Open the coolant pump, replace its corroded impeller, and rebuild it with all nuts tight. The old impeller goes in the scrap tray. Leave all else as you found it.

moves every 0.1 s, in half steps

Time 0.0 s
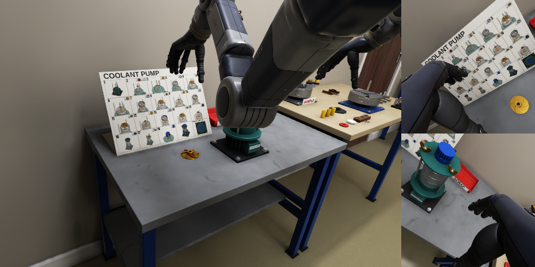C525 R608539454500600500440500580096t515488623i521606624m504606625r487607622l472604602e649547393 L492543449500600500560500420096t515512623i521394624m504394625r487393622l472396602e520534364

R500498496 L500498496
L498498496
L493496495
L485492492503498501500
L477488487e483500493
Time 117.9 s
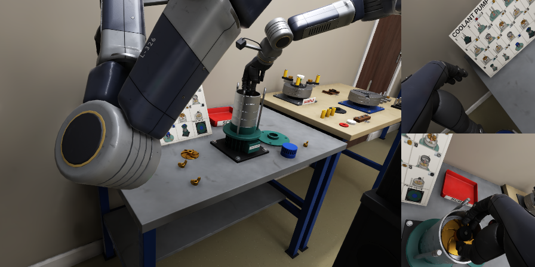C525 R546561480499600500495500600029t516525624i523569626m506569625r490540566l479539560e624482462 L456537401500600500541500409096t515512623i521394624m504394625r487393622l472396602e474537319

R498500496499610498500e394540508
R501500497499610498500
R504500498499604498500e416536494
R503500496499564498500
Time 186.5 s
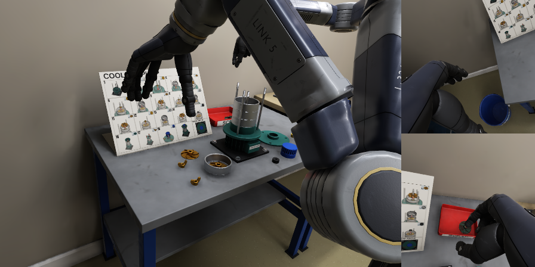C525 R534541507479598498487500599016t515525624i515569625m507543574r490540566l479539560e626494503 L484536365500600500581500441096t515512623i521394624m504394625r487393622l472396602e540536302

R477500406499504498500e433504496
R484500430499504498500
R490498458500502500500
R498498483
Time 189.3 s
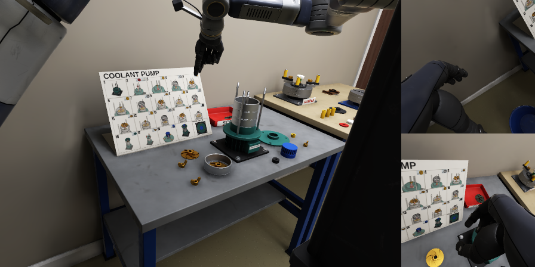C525 R498541461480598505524500597016t515525624i515569625m507543574r490540566l479539560e581495441 L410537356500600500555500417096t515512623i521394624m504394625r487393622l472396602e442536279

hold
hold
hold
hold
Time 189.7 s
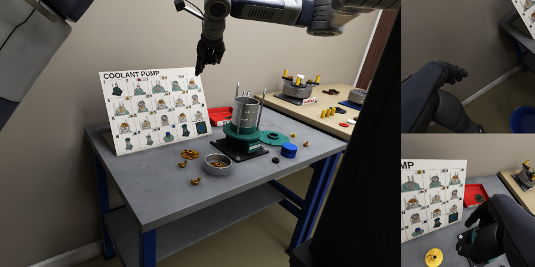C525 R499541462480598505524500597016t515525624i515569625m507543574r490540566l479539560e581495440 L411536357500600500555500417096t515512623i521394624m504394625r487393622l472396602e442536279

hold
R495546496
R498594496e496544488
R501612497e497548486
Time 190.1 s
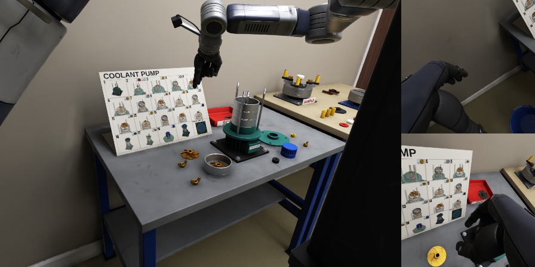C525 R498555461480598505524500597016t515525624i515569625m507543574r490540566l479539560e580500439 L411537357500600500555500417096t515512623i521394624m504394625r487393622l472396602e442536279

R501610497e494548485
R498608496e491550482
R497608495e486548482
R497608495e484546481
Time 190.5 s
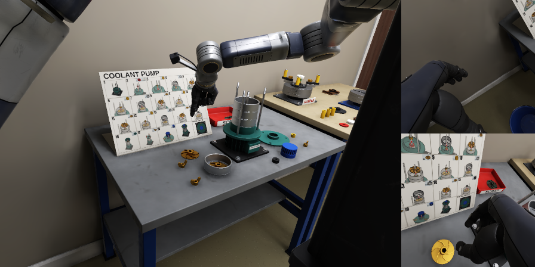C525 R498579461480598505524500597016t515525624i515569625m507543574r490540566l479539560e578510435 L411537357500600500555500417096t515512623i521394624m504394625r487393622l472396602e442536279

R498608496e480546479
R501608497e479546477
R501604497e475542477
R501576497
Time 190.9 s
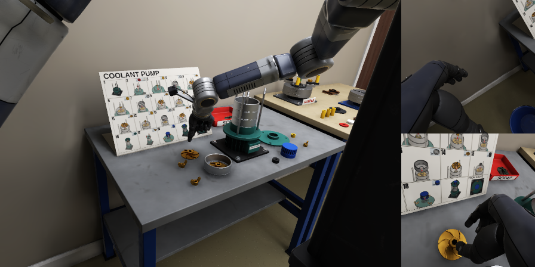C525 R497602461480598505524500597016t515525624i515569625m507543574r490540566l479539560e573520431 L411536357500600500555500417096t515512623i521394624m504394625r487393622l472396602e442536279

R501542497
R502518499
hold
hold
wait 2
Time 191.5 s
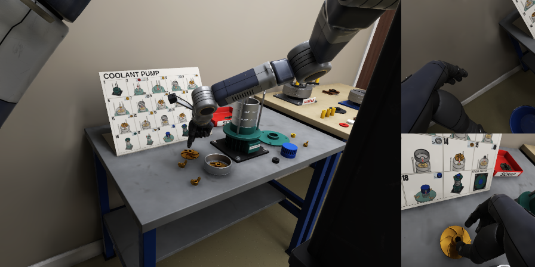C525 R497606461480598505524500597016t515525624i515569625m507543574r490540566l479539560e572523429 L411537357500600500555500417096t515512623i521394624m504394625r487393622l472396602e442536279

hold
R503498501
hold
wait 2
R501524497498498501500
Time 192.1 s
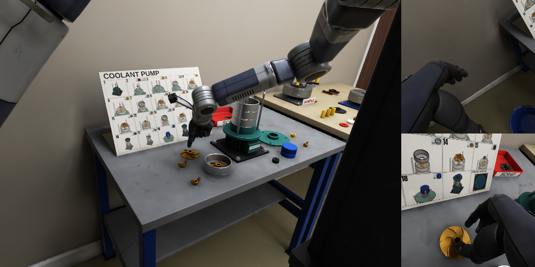C525 R497606461480598505524500597016t515525624i515569625m507543574r490540566l479539560e572523429 L411537357500600500555500417096t515512623i521394624m504394625r487393622l472396602e442536279

R500548496
R503546496e481516489
R504534498e484510495
R502518499
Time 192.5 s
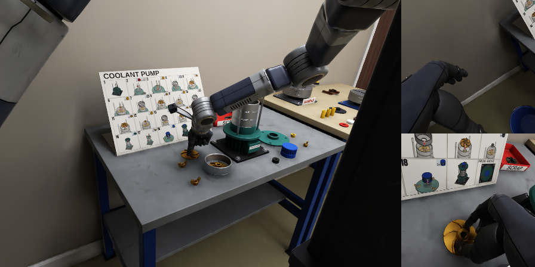C525 R497616460480598504523501597016t515525624i515569625m507543574r490540566l479539560e569526427 L411537357500600500555500417096t515512623i521394624m504394625r487393622l472396602e442536279

hold
hold
Rt500508500i500492500
Rt500503500i500498500
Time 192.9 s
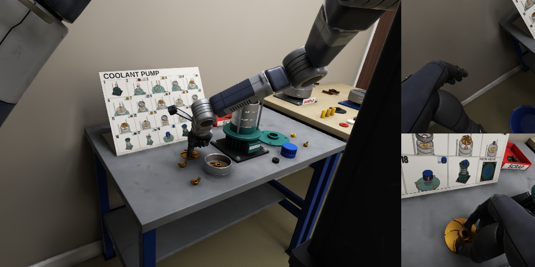C525 R497616460480598504523501597014t515526625i515567625m507543574r490540566l479539560e569526427 L411537357500600500555500417096t515512623i521394624m504394625r487393622l472396602e442536279

Rt501510498i501492498m500500499r500500499l500501499
Rt501514496i502487496m500500497r500500497l501500497
Rt501517495i502485495l501501497
Rt501513496i502488496m500500497r500500497
Rt500508498i501493498m500500497r500500497l501500498
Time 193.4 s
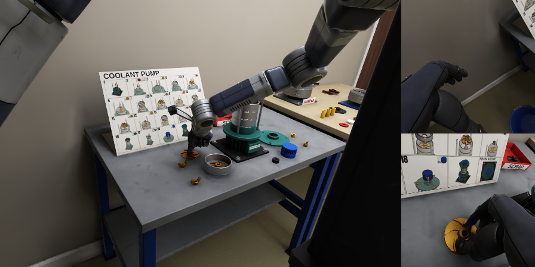C525 R497616460480598504523501597007t516531624i515563625m507543571r490540563l479540557e569527426 L411537357500600500555500417096t515512623i521394624m504394625r487393622l472396602e442536279

Rt500506499i501495499m500500497l500500498
Rm500500497r500500497l500500498
Rm500500497l500500498
Rm500500497r500501497l500501498
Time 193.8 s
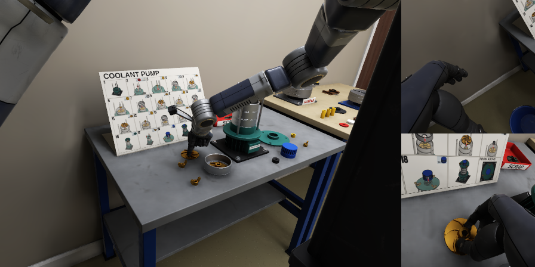C525 R497616460480598504523501597008t515530624i515564625m507544567r490540559l479540554e569527426 L411537357500600500555500417096t515512623i521394624m504394625r487393622l472396602e442536279

Re503510489
Rt500507498i501493498m500501498l500501499e513528473
Rr499501499l500501499e516540460
Rt500509498i501491498e513542455
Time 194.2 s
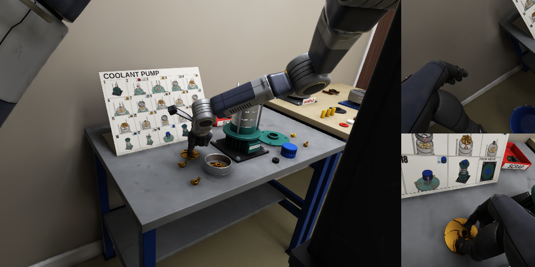C525 R497616460480598504523501597008t515530624i516564625m507544564r490541557l479541552e571532421 L411537357500600500555500417096t515512623i521394624m504394625r487393622l472396602e442536279

Rt500510497i501490497r499501499l500501499e509542452
Rt501512497i502488497r500501499e507540452
Rt501514496i502487496m500501499e501538450
Rt501515495i502485495e497534450
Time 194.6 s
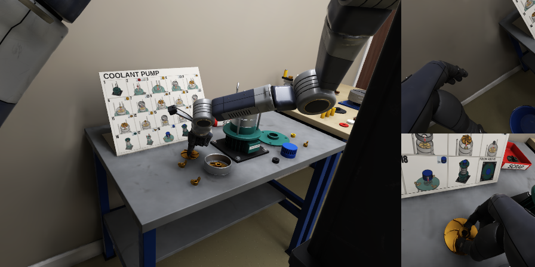C525 R497616460480598504523501597008t516531624i516563625m507545563r490543556l478542551e573540411 L411537357500600500555500417096t515512623i521394624m504394625r487393622l472396602e442536279

Rt501514496i502487496e493530452
Rt500508498i501492498e489528452
Rt500506498i501494498e487526453
Re484522456
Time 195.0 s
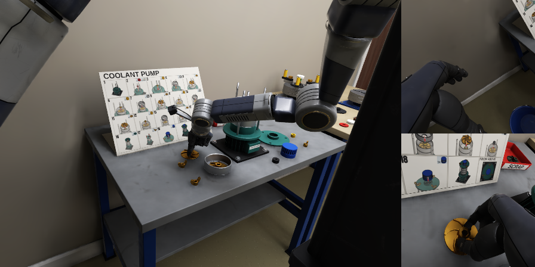C525 R497616460480598504523501597009t515531624i515563625m507546563r490543556l478542551e571546400 L411537357500600500555500417096t515512623i521394624m504394625r487393622l472396602e442536279

Rt500509498i501492498e483518459
R500498500t500507499i501493499e483516464
Re483512466
Ri501493498e484510468
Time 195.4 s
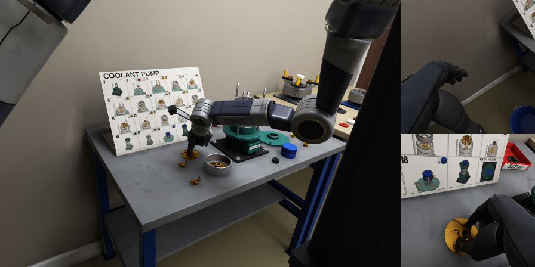C525 R497616460480598504523501597009t515531624i515564625m507545563r490543556l478542551e568550392 L411537357500600500555500417096t515512623i521394624m504394625r487393622l472396602e442536279

R502498499t501507498e484508472
R502476499m500499501e493506477
R502444499e502504486
R503416501501486502500
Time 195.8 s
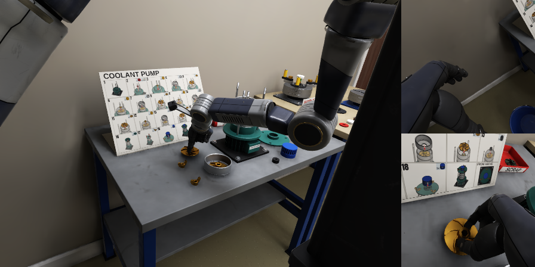C525 R497610460480598504523501597009t515530624i515564625m507545563r490543556l478542551e566552386 L411537357500600500555500417096t515512623i521394624m504394625r487393622l472396602e442536279

R503400501500468500500t501508498
R503392501500452500500t501510497i502491497
R503392501500444500500t501511497i502489497
R502394504500440500500t501513496i502487496m499501499
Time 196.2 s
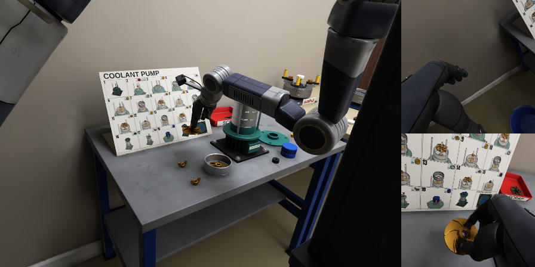C525 R497591460479598498497501600008t515531624i516563625m507544563r490543556l478542551e569552383 L411537357500600500555500417096t515512623i521394624m504394625r487393622l472396602e442536279

R501394502500438500500t502515496i502486496e518486549
R500392500500438500500t502516495i502484495e521478568
R496392497500438500500e519470580
R491394491498438501500e514462589
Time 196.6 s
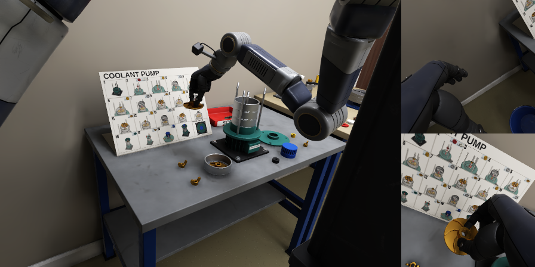C525 R497565460483598489447500585008t515531624i515563625m506545562r490543556l478542551e573548396 L411537357500600500555500417096t515512623i521394624m504394625r487393622l472396602e442536279

R486396485498440501500e509452592
R472406472500440500500e498448589
R460418458500440500500
R461446459497454499500
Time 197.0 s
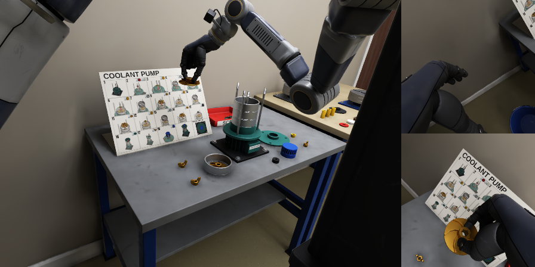C525 R491544454489598483415500553008t515531624i515563625m506545562r490543556l478542551e573538414 L411537357500600500555500417096t515512623i521394624m504394625r487393622l472396602e442536279

R471474470498472501500
R486492482498486501500
hold
R502498499
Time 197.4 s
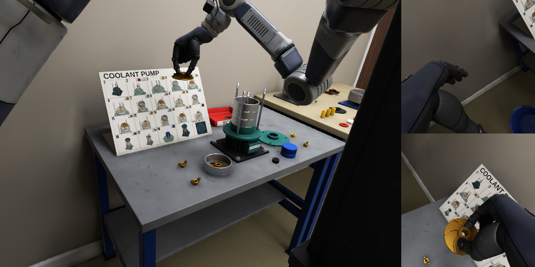C525 R487541450492598480409501541008t515531624i515563625m506545562r490543556l478542551e570535418 L411537357500600500555500417096t515512623i521394624m504394625r487393622l472396602e442536279

hold
hold
B500494497
B501482491
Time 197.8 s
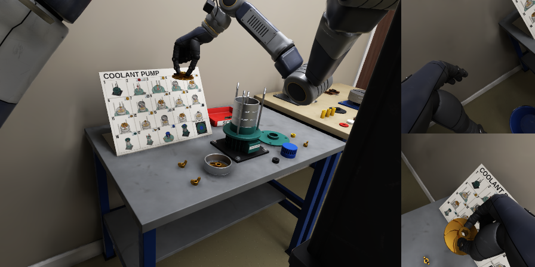C525 R487541450492598480409501541008t515531624i515563625m506545562r490543556l478542551e571535419 L411537357500600500555500417096t515512623i521394624m504394625r487393622l472396602e442536280

B502468484
B502456478
B502448474
B503444471
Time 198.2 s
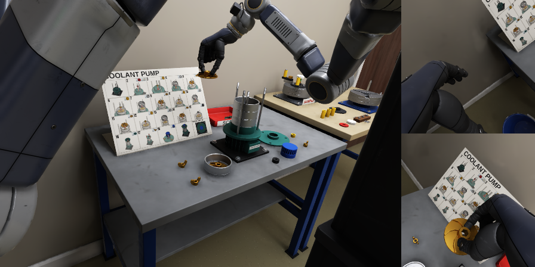C525 R511541464491598481412501547008t515531624i515563625m506545562r490543556l478542551e592535426 L429537376500600500550500413096t515512623i521394624m504394625r487393622l472396602e454536296

B503444471
B502448474
B502457479
B501469484
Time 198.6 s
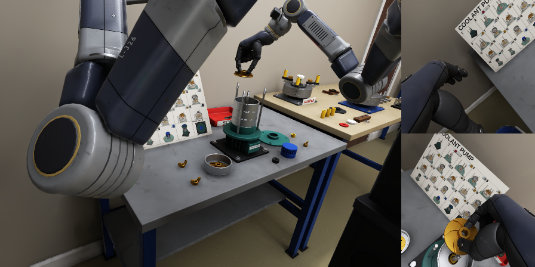C525 R541541479489598481416501554008t515531624i515563625m506545562r490543556l478542551e618535435 L452536397500600500543500410096t515512623i521394624m504394625r487393622l472396602e471536315

B501482490
hold
hold
hold
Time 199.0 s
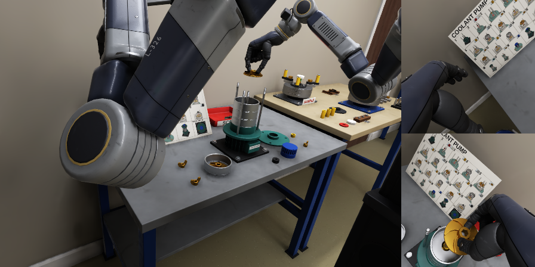C525 R547541481489598482417501555008t515531624i515563625m506545562r490543556l478542551e623535436 L456537401500600500541500409096t515512623i521394624m504394625r487393622l472396602e474536319

hold
hold
hold
hold
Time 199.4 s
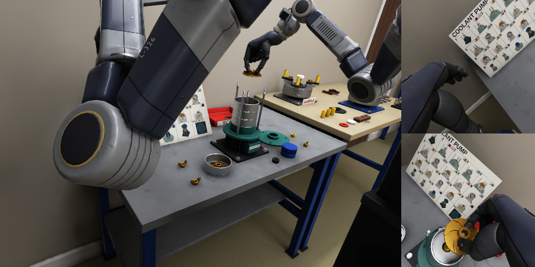C525 R547541481489598482417501555008t515531624i515563625m506545562r490543556l478542551e623535436 L456536401500600500541500409096t515512623i521394624m504394625r487393622l472396602e474536319

hold
hold
hold
R499536498
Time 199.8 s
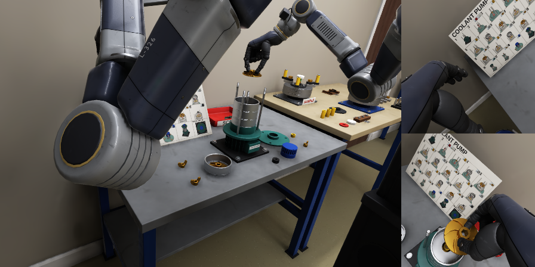C525 R547541481489598482417501555008t515531624i515563625m506545562r490543556l478542551e624535436 L456537401500600500541500409096t515512623i521394624m504394625r487393622l472396602e474536319

R498572496502500499500
R500566496
R501538497
R502514499
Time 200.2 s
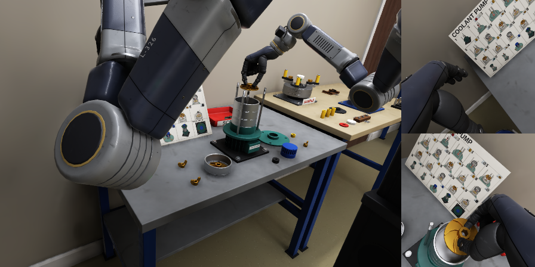C525 R546554481489598482417501555008t515531624i515563625m506545562r490543556l478542551e623540429 L456537401500600500541500409096t515512623i521394624m504394625r487393622l472396602e474536319

hold
R502498499
hold
R502500499500502500500
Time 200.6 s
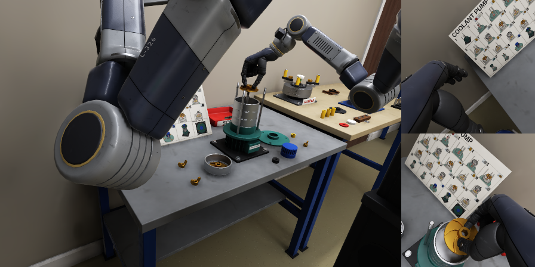C525 R546555481489598482417501555008t515531624i515563625m506545562r490543556l478542551e623540429 L456537401500600500541500409096t515512623i521394624m504394625r487393622l472396602e474536319

R502502499500504500500
R502506499501506502500
R502514499
R501522497500502500500
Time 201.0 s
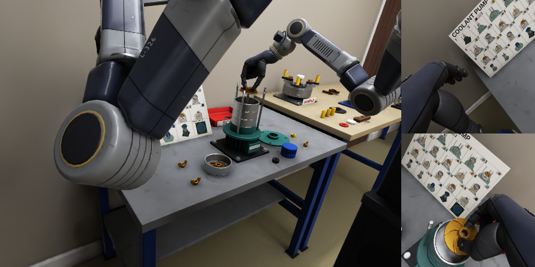C525 R546557481488598483418500558008t515531624i515563625m506545562r490543556l478542551e623542427 L456537401500600500541500409096t515512623i521394624m504394625r487393622l472396602e474536319

R501524497
R502522499
R502518499
R502514499
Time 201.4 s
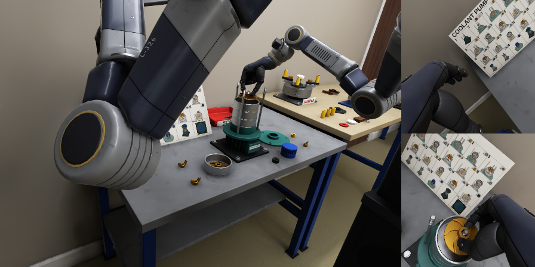C525 R546562481488598483419501558008t515531624i515563625m506545562r490543556l478542551e623543424 L456537401500600500541500409096t515512623i521394624m504394625r487393622l472396602e474536319

R502506499
hold
hold
R501518497
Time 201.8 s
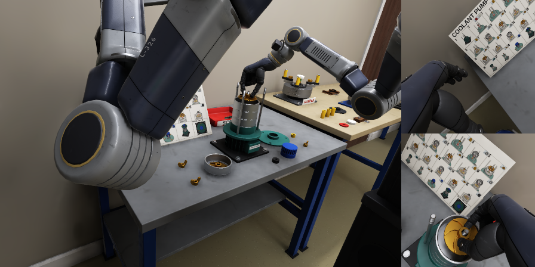C525 R546563481488598483419501558008t515531624i515563625m506545562r490543556l478542551e623543424 L456537401500600500541500409096t515512623i521394624m504394625r487393622l472396602e474536319

R501536497
R502540499
R502532499
R501518497
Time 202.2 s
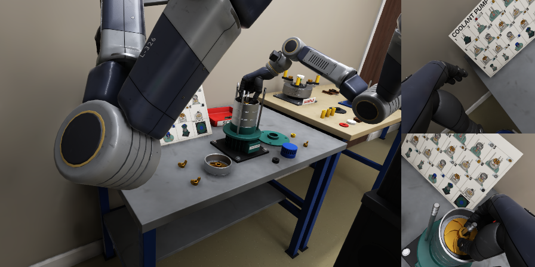C525 R546571481488598483419501558008t515531624i515563625m506545562r490543556l478542551e622545420 L456537401500600500541500409096t515512623i521394624m504394625r487393622l472396602e474536319

hold
R502500499
hold
Rt501512496i502488496
Rt500504499i500496499
Rt500499500i500501500
Rt500498500i500502500
Rt500497500i500503500
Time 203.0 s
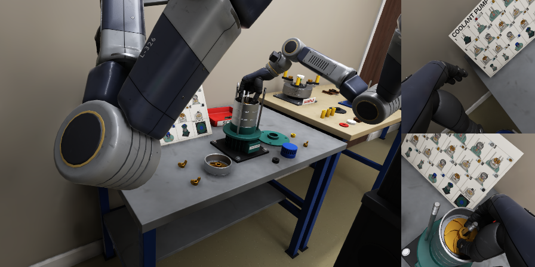C525 R546572481488598483419501558011t515529624i515565625m506545562r490543556l478542551e622545420 L456537401500600500541500409096t515512623i521394624m504394625r487393622l472396602e474536319

Rt500497500i500503500
Rt500497500
Ri500502500
Rt500498500
hold
Ri500501500
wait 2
